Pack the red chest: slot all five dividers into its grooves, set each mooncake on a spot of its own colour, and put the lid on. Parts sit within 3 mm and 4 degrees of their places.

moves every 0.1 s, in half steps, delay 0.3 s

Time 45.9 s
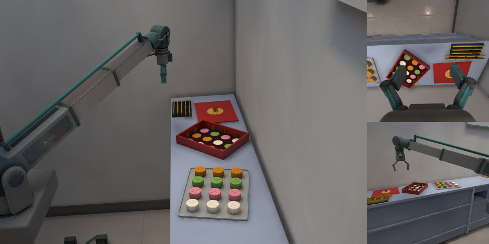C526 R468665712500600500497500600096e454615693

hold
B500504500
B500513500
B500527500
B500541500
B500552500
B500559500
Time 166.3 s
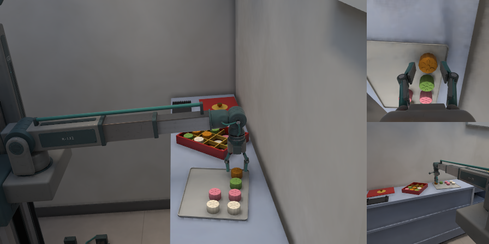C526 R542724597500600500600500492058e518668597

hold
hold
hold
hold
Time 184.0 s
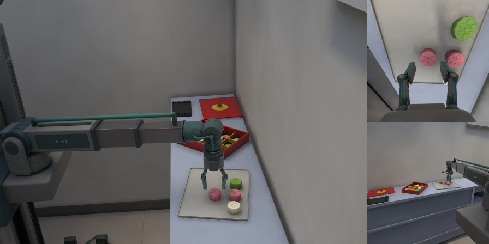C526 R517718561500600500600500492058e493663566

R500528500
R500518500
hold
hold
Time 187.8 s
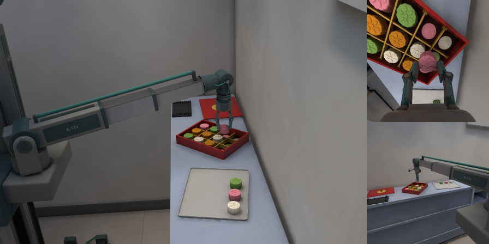C526 R537708669500600499600500491043e514654663

R502516514
hold
hold
hold
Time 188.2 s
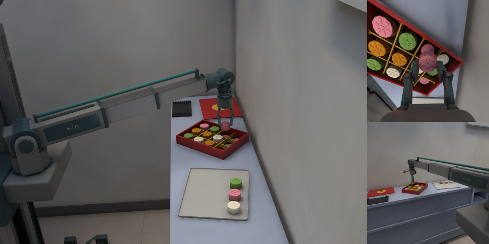C526 R539712679500600499600500491043e516657670

R500500500
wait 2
R500512500
R500526500
R500542500
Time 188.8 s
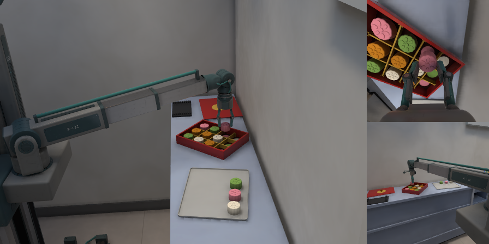C526 R539712679500600500600500491043e516658670

R500548500
R500546500
R500538500
R500526500
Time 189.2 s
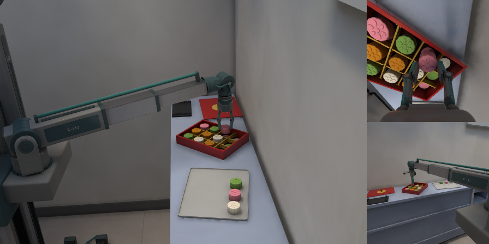C526 R539718679500600500600500491043e516662670

R500514500
R500508500
R500504500500500500508
hold
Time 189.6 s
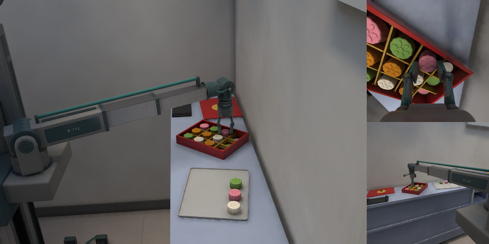C526 R539723679500600500600500491043e516667670

hold
hold
hold
hold
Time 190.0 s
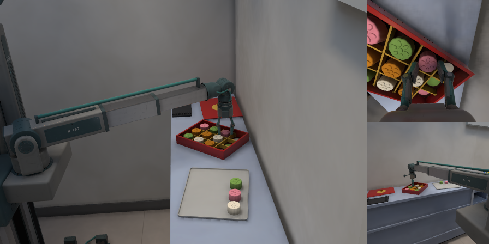C526 R539723679500600500600500491051e516667670

R500486500
R499472493500500500507
R498458466
R497454430500498500500
R496460395500496500500
R497470370
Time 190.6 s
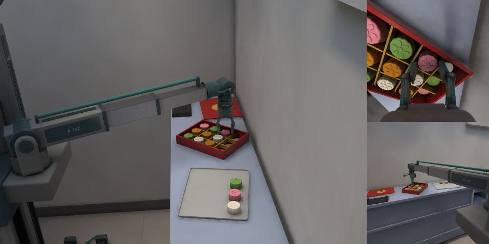C526 R539720678500600500600500492054e516664669

R495480359500494500500
R496484352500494500500
R495488350500492500500
R495490350500492500500
